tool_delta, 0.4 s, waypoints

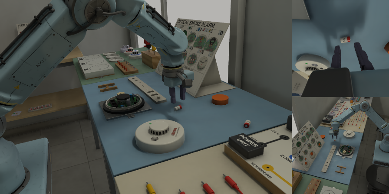R 68 336 774, 0 100 0, 83 0 56, 33. Base. Camera 384, -4 38 92, 100 9 0

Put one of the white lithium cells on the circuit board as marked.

R501502524500500500500 B500500500
